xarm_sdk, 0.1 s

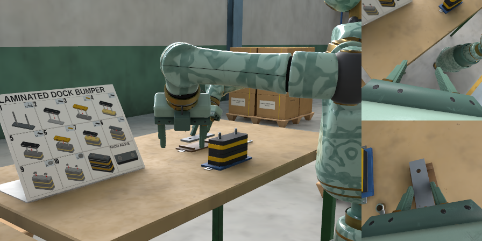R 629 -213 53, 15 54 -83, 96 -27 0, 44. L 374 495 193, 23 -52 -82, -91 -41 0, 72. Base. Camera -14 1343 403, 41 -89 -17, -91 -42 0
right.set_servo_cartesian([628.9, -212.8, 52.7, -179.9, -34.1, 74.2])
right.set_gripper_position(337)
left.set_servo_cartesian([374.4, 494.6, 192.5, -179.7, -34.6, -66.2])
left.set_gripper_position(560)
base.move(0.0, 0.0, 0.0)

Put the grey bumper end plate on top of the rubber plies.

right.set_servo_cartesian([603.3, -190.8, 88.1, -179.8, -34.4, 74.4])
right.set_gripper_position(258)
left.set_servo_cartesian([373.4, 494.5, 192.8, -179.6, -34.7, -66.3])
base.move(-0.1, 0.2, 0.0)
